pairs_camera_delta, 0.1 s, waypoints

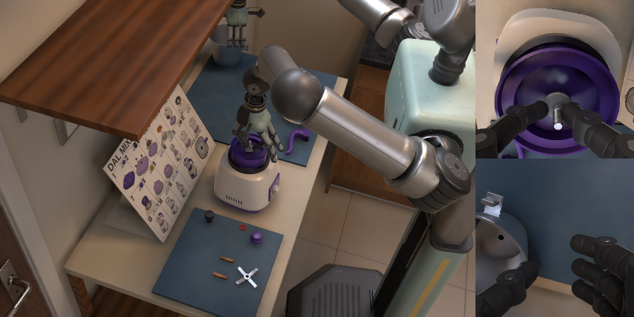R -9 -423 1900, -5 67 74, 7 74 -67, 28, tips 0 -24 145, 23 22 146, 0 22 147, -23 22 147. L 37 -40 1506, -5 67 74, -93 -31 21, 10, tips 0 15 145, 23 -79 145, 0 -13 146, -23 -84 143. Base. Camera 1291, 5 -67 -74

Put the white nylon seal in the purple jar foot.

R: position x=+0 y=+0 z=+0 thumb thumb_x=+0 thumb_y=+1 thumb_z=+0 index index_x=+0 index_y=-1 index_z=+0 middle middle_x=+0 middle_y=+0 middle_z=+0 ring ring_x=+0 ring_y=+1 ring_z=+0 | L: position x=+0 y=+0 z=+0 rotation rx=+0.4 ry=-0.1 rz=+0.1 grip=-10 thumb thumb_x=+0 thumb_y=-7 thumb_z=-2 index index_x=+0 index_y=+0 index_z=+0 middle middle_x=+0 middle_y=+10 middle_z=-3 ring ring_x=+0 ring_y=-5 ring_z=-3 | base forward=+0 left=+0 turn_left=+0.0
